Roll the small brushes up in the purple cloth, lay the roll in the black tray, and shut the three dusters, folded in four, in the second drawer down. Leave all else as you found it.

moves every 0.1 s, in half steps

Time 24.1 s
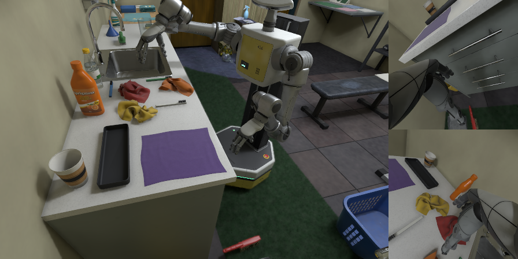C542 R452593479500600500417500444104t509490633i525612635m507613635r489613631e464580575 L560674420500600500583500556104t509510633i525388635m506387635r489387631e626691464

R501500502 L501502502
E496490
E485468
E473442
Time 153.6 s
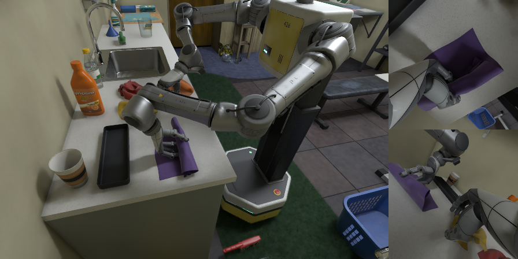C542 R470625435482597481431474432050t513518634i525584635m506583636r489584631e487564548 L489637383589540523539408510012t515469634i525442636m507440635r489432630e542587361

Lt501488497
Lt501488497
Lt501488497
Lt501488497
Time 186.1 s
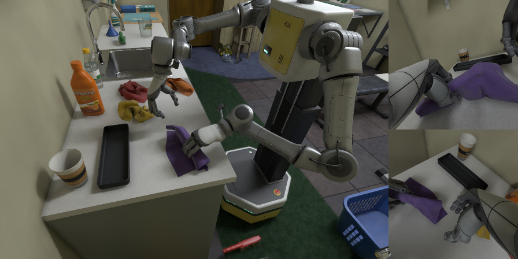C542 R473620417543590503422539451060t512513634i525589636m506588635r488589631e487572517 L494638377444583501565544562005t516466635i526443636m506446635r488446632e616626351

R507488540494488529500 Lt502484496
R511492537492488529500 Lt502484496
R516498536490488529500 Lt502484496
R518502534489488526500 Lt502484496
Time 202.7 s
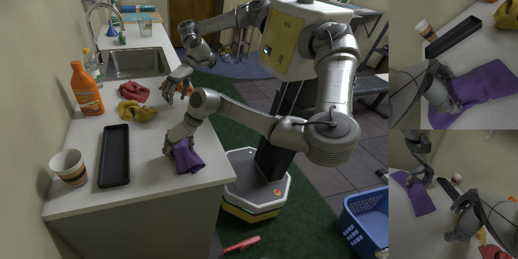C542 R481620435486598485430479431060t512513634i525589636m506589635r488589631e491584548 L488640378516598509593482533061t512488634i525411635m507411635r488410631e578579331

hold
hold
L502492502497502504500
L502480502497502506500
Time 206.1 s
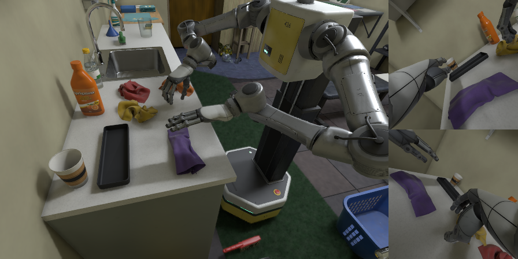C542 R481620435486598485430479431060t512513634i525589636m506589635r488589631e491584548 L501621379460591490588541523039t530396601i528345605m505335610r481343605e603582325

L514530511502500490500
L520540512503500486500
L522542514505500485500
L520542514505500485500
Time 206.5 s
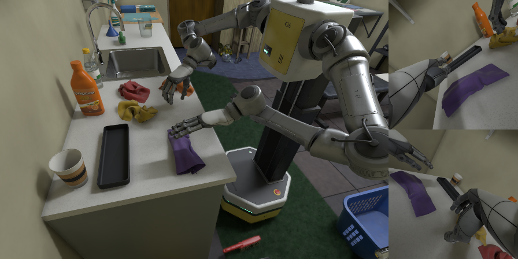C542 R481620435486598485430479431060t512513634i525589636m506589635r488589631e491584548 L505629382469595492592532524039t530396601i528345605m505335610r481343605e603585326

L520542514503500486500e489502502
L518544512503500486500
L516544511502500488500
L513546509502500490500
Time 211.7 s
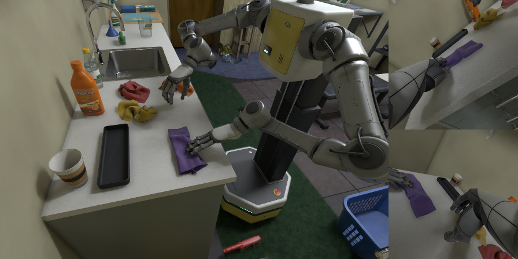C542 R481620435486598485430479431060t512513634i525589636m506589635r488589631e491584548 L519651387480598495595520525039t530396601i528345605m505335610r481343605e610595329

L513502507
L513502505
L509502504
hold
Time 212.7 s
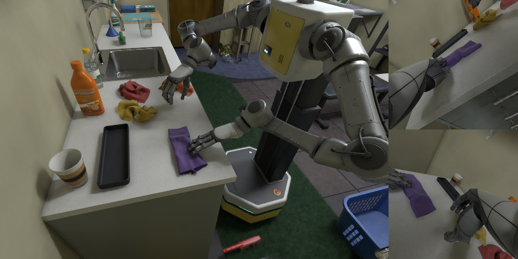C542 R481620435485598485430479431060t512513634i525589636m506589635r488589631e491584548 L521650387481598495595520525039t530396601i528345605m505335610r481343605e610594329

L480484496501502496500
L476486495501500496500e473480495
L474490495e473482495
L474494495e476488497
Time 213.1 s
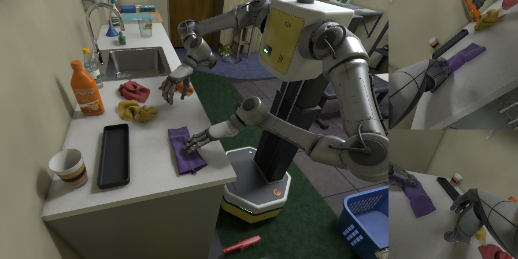C542 R481620435485598485430479431060t512513634i525589636m506589635r488589631e491584548 L516647386484599496595517525039t530396601i528345605m505335610r481343605e606591328

L476498495e480494500
L476504497500500502500e482498501
L480510498
L486512497
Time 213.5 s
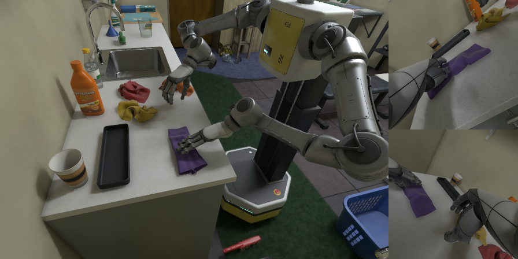C542 R481620435486598485430479431060t512513634i525589636m506589635r488589631e491584548 L511648385483599496595517525039t530396601i528345605m505335610r481343605e603591328

L492510498
L498508500
L500504502
hold
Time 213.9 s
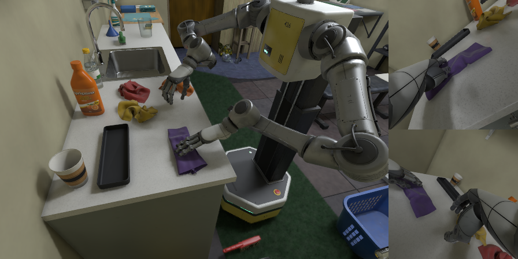C542 R481620435485598485430479431060t512513634i525589636m506589635r488589631e491584548 L509649384483598496595517525039t530395601i528345605m505335610r481343605e602592328

hold
hold
L502502502
L502504502
L502506502
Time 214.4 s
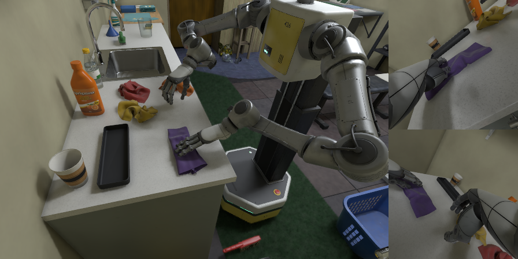C542 R481620435486598485430479431060t512513634i525589636m506589635r488589631e491584548 L509649384483598496595518525039t531395601i528345605m505335610r481343605e602592328

L502506502
L502506502
L502506502
L502506502
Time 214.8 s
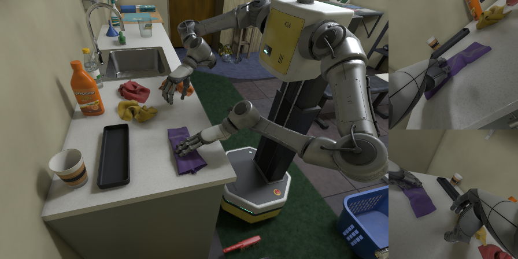C542 R481620435486598485430479431060t512513634i525589636m506589635r488589631e491584548 L509650384483598496595518525038t531394599i528345605m505335610r481343605e602593329

L502508500t499502502
L502508500t499503503
L502508502t499504505
L502508502
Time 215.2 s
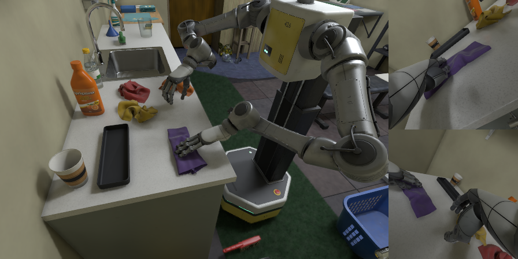C542 R481620435485598485430479431060t512513634i525589636m506589635r488589631e491584548 L509651384482598496595518525037t531393597i528345605m505335610r481343605e603593329

L502502502500500500500t499505506
Lt498506507
Lt498506507
Lt498506507
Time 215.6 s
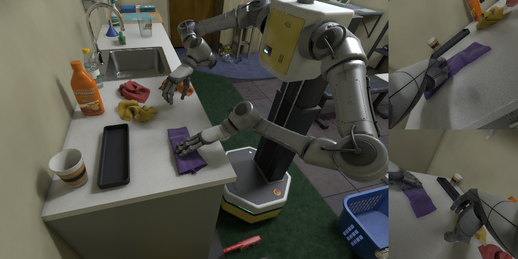C542 R481620435486598485430479431060t512513634i525589636m506589635r488589631e491584548 L509650385481598496595519525038t531394599i528345605m505335610r481343605e603593329

L502504500
L502504500t498506507
Lt499504505
hold
L502504500499500496500t499504505
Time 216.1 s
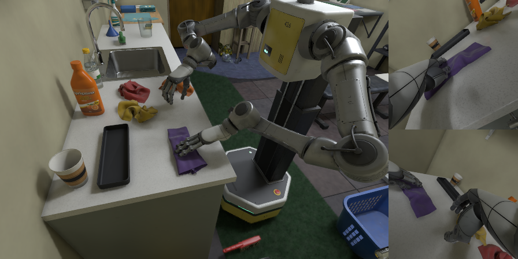C542 R481620435486598485430479431060t512513634i525589636m506589635r488589631e491584548 L509650384481598496595519525038t531394600i528345605m505335610r481343605e603593329

L504500501t498506507
L504496501
L506490501t498506507
L510486502501498496500
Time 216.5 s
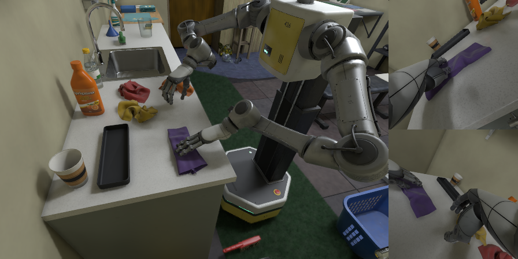C542 R481620435486598485430479431060t512513634i525589636m506589635r488589631e491584548 L510649384483598496595518525041t530397603i528345605m505335610r481343605e603592328

L514486503502498490500
L516486503503500486500t500501501
L515486505503500486500t501497496
L517488505503500486500t501495495
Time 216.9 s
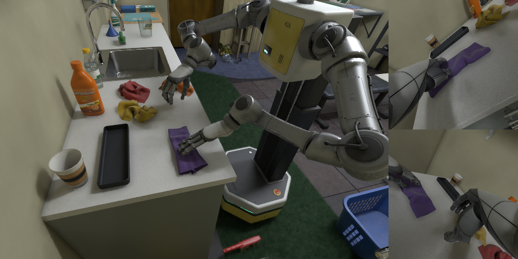C542 R481620435485598485430479431060t512513634i525589636m506589635r488589631e491584548 L513646385491600498596510526043t529399605i528345605m505335610r481343605e602588327

L518492503501500486500
L514496503500500488500
L510500502
L506502503
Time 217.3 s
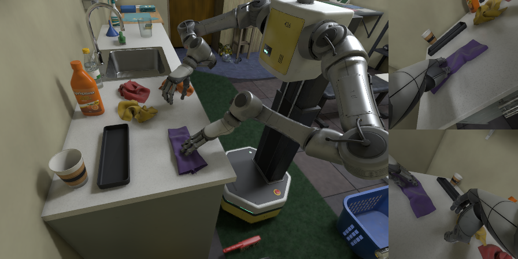C542 R481620435485598485430479431060t512513634i525589636m506589635r488589631e491584548 L516645385498600498597502526040t530396602i528345605m505335610r481343605e600585326

L504504503
hold
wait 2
L502502502
L502504502
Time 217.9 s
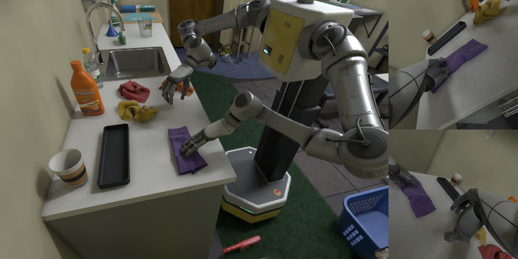C542 R481620435486598485430479431060t512513634i525589636m506589635r488589631e491584548 L516645385498600498597502526040t530396601i528345605m505335610r481343605e601585326

hold
L502506502
L502506502
L502506502
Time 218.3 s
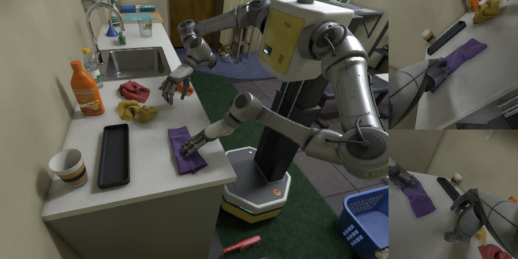C542 R481620435486598485430479431060t512513634i525589636m506589635r488589631e491584548 L516646385498600498597502526040t530396601i528345605m505334610r481343605e601586326

L502506502502500500500
L502506502
L502506500
L502508500500500500500
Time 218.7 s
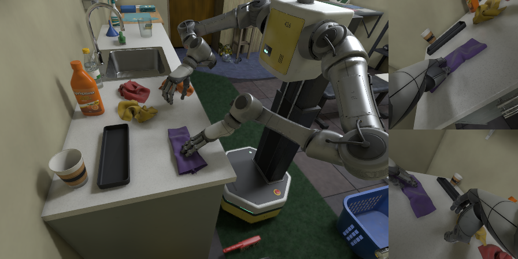C542 R481620435485598485430479431060t512513634i525589636m506589635r488589631e491584548 L516647385498600499597502526040t530396601i528345605m505333608r481343605e601587326

L502508502m500502502
L502508502m500502503
L502508502m500503504
L502508502m500504505
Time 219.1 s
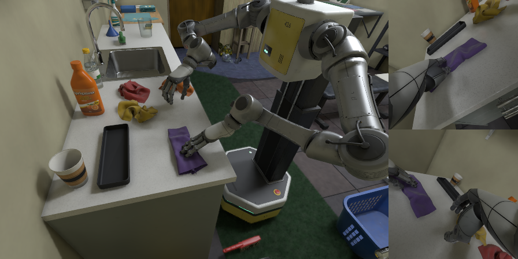C542 R481620435485598485430479431060t512513634i525589636m506589635r488589631e491584548 L516648385497600499597503526041t530396601i528345604m505332607r481343605e602587327

L502508502
L502502502500500500500m500505506
Lm500506507
hold
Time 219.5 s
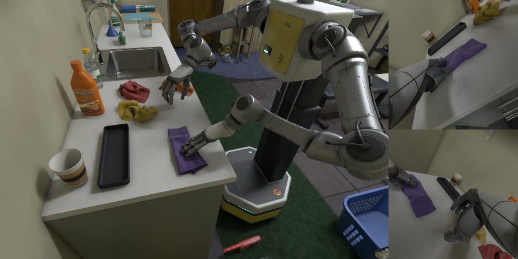C542 R481620435486598485430479431060t512513634i525589636m506589635r488589631e491584548 L516648385495600499597505526040t530396601i528345604m504333609r481343605e602588327

L502502500501500496500m501505506
hold
Lm501505506
Lm500505506
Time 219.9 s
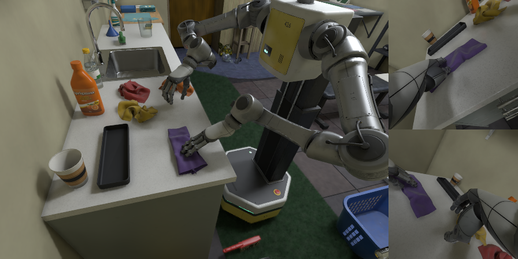C542 R481620435485598485430479431060t512513634i525589636m506589635r488589631e491584548 L516647385496600499597505526040t530396601i528345604m505334610r481343605e602588327

hold
Lm500504504
Lm500506506
Lm500505505
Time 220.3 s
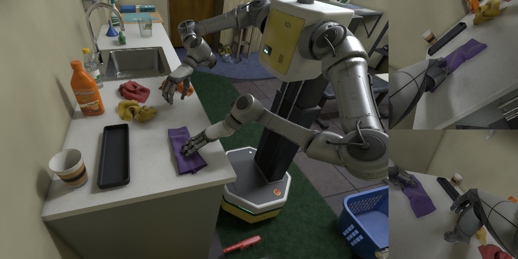C542 R481620435485598485430479431060t512513634i525589636m506589635r488589631e491584548 L516647385495600498597505526040t530396601i528345604m505334610r481343605e602588327

Lm500505505
hold
hold
hold
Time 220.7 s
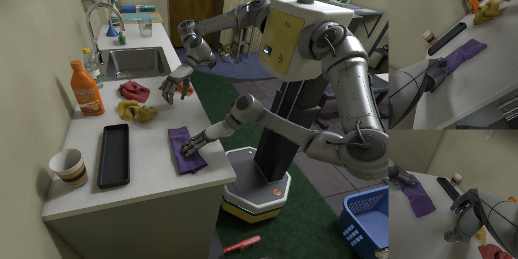C542 R481620435486598485430479431060t512513634i525589636m506589635r488589631e491584548 L516647385495600498597505526040t530396601i528345604m505335610r481343605e602588327

hold
hold
hold
hold
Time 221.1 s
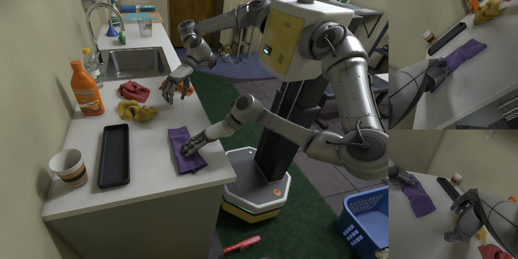C542 R481620435485598485430479431060t512513634i525589636m506589635r488589631e491584548 L516647385495600498597505526040t530396601i528345604m505335610r481343605e602588327

hold
Lm500504504
hold
hold
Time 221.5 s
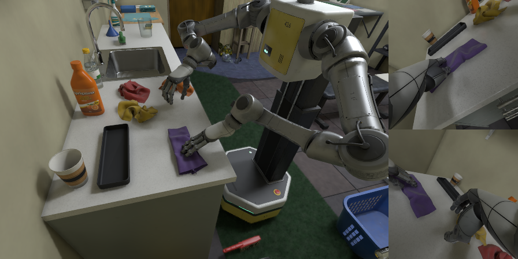C542 R481620435486598485430479431060t512513634i525589636m506589635r488589631e491584548 L516647385495600498597505526040t530396601i528345604m505335610r481343605e602588327

hold
Lm500505505
Lm500505506
hold
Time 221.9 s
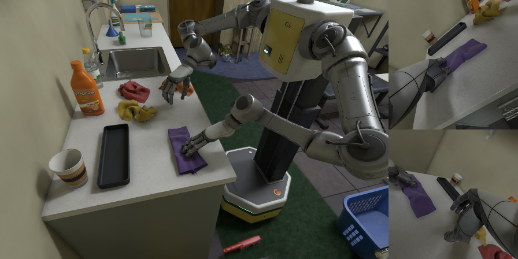C542 R481620435485598485430479431060t512513634i525589636m506589635r488589631e491584548 L516647385495600498597505526040t530396601i528345604m505335610r481343605e602588327

hold
Lm499504505
hold
hold
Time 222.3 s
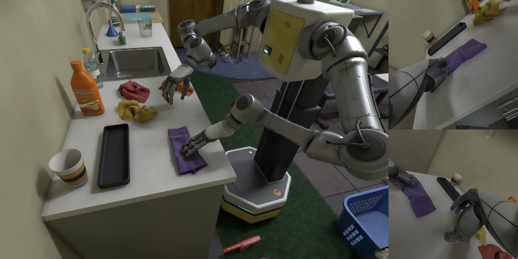C542 R481620435485598485430479431060t512513634i525589636m506589635r488589631e491584548 L516647385495600498597505526040t530396601i528345604m504334610r481343605e602588327

hold
Lm500503503
Lm500504504
hold
hold
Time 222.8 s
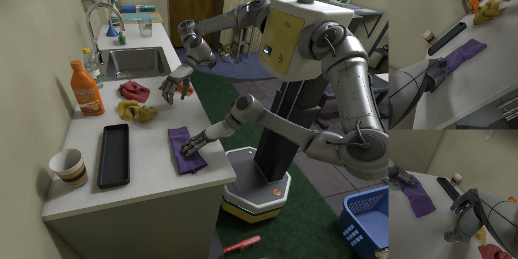C542 R481620435486598485430479431060t512513634i525589636m506589635r488589631e491584548 L516647385495600498597505526040t530396601i528345604m504334610r481343605e602588327

hold
hold
Lm501504505
hold
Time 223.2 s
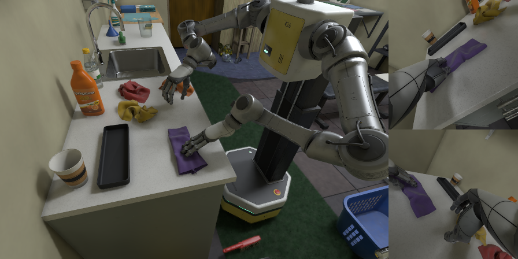C542 R481620435485598485430479431060t512513634i525589636m506589635r488589631e491584548 L516647385495600498597505526040t530396601i528345604m504334610r481343605e602588327

hold
Lm500505505
L504504503
L507504503
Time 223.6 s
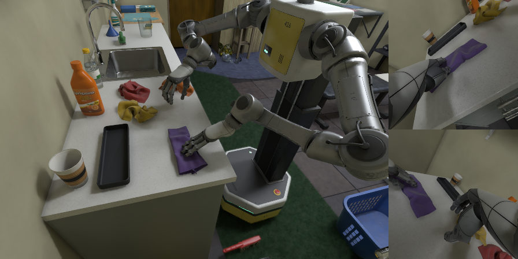C542 R481620435486598485430479431060t512513634i525589636m506589635r488589631e491584548 L516647385495600498597505526040t530396601i528345604m504334610r481343605e602588327

L509502504
L511502504
L511500504503500496500
L509500504m501504504
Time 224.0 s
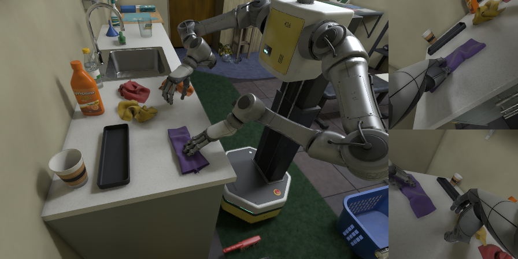C542 R481620435486598485430479431060t512513634i525589636m506589635r488589631e491584548 L518647386496600499597504526039t530396601i528345604m505335611r481343605e603587326

L509502504501500496500
L509502504
L509500504
L509502504
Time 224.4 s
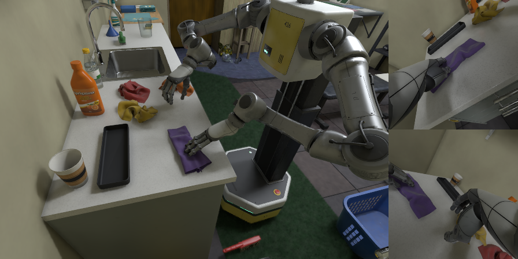C542 R481620435486598485430479431060t512513634i525589636m506589635r488589631e491584548 L519646386497600499597503526039t530396601i528345604m505335611r481343605e604587326

L511502504
L511502504m500503503
L511502504m499502503
L509502504
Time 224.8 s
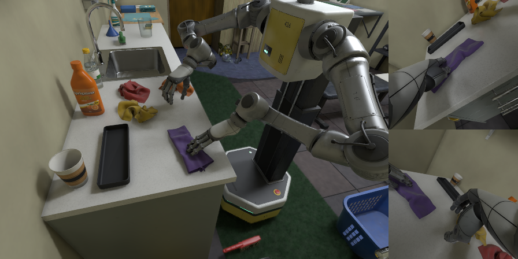C542 R481620435486598485430479431060t512513634i525589636m506589635r488589631e491584548 L521646387497600499597503526039t530396601i528345604m505335611r481343605e605587326

L509500504
L509500504500500498500
L509500504
L509500504m500502502
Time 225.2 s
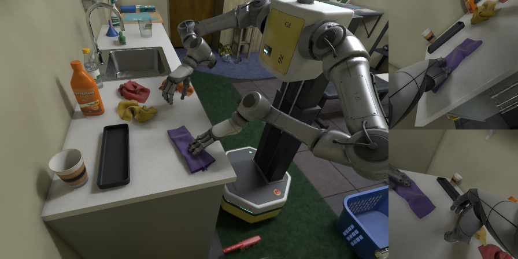C542 R481620435486598485430479431060t512513634i525589636m506589635r488589631e491584548 L523646387498600500597503526039t530396601i528345604m504335611r481343605e606587326

L509500504
L509500504m500501501
L509500504
L509500504
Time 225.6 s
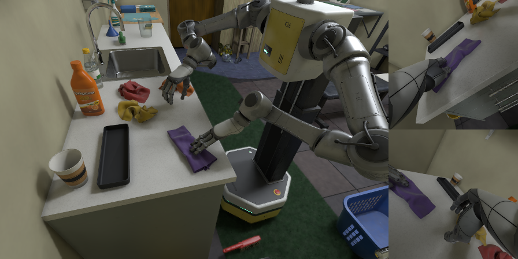C542 R481620435486598485430479431060t512513634i525589636m506589635r488589631e491584548 L525646387498600500597502526039t530396601i528345604m504336612r481343605e607587326

L509502504m500501500
L509504506m500500499
hold
L504502503m500499500
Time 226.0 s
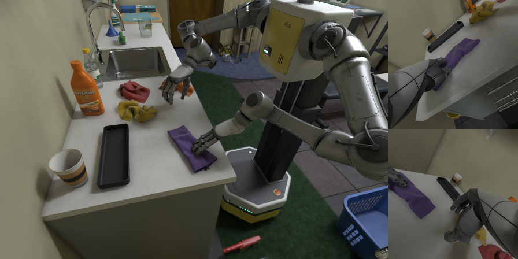C542 R481620435486598485430479431060t512513634i525589636m506589635r488589631e491584548 L526646388498600500597502526039t530396601i528345604m504335610r481343605e607587326

Lm500499500
hold
hold
L500490502
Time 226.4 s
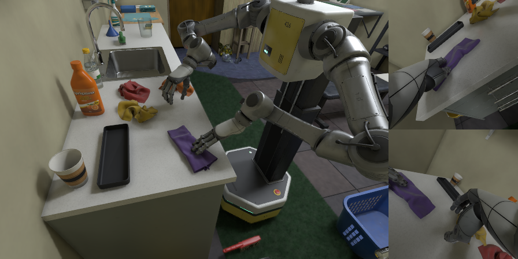C542 R481620435486598485430479431060t512513634i525589636m506589635r488589631e491584548 L526646388498600500597502526040t530396601i528345604m504334610r481343605e608587326

L495480503e494498499
L489472506500502500500e519568526
L484468507e544664576
L489470494500496500500e541682604
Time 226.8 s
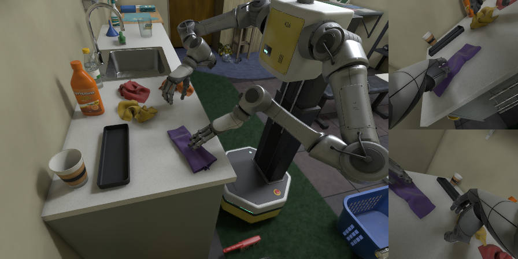C542 R481620435486598485430479431060t512513634i525589636m506589635r488589631e491584548 L523639389498600501597502525040t530396601i528345604m505334610r481343605e612602332

L487472485498490500500e503608572
L474472487496490501500e464534528
L463470491495490503500e446502506
L461474490498490502500
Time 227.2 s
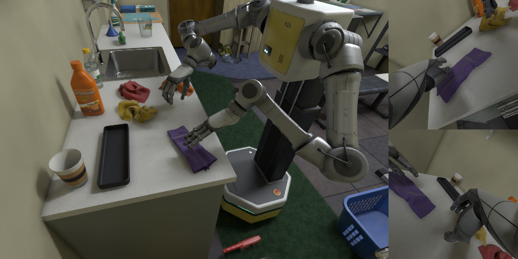C542 R480620435486598485430479431060t512513634i525589636m506589635r488589631e491584548 L517633385497600499595503532040t530396601i528345604m504334610r481343605e609615342

L463472491498490502500
L463472491500488502500
L463472491499488504500
L465476491498490502500
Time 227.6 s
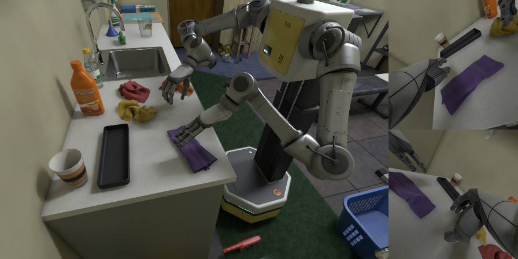C542 R481620435485598485430479431060t512513634i525589636m506589635r488589631e491584548 L509628383496600499592504539040t530396601i528345604m504334610r481343605e600615342

L473482495498494502500
L482488497500496502500
L494494499
hold
